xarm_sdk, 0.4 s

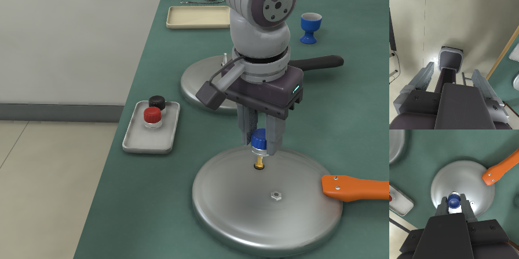R 330 -539 92, 11 -9 -99, -61 -79 0, 31. L 414 -2 240, 0 0 -100, 0 -100 0, 94. Camera -185 -445 488, 81 0 -59, -1 -100 -2
right.set_servo_cartesian([330.2, -538.8, 92.2, 179.9, -8.2, -37.8])
right.set_gripper_position(278)
left.set_servo_cartesian([414.0, -1.6, 240.2, -179.9, 0.1, 0.0])
left.set_gripper_position(850)

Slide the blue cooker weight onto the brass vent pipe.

right.set_servo_cartesian([330.6, -538.1, 88.9, 179.9, -8.2, -37.8])
right.set_gripper_position(0)
left.set_servo_cartesian([414.1, -1.1, 240.1, -179.9, 0.0, 0.0])
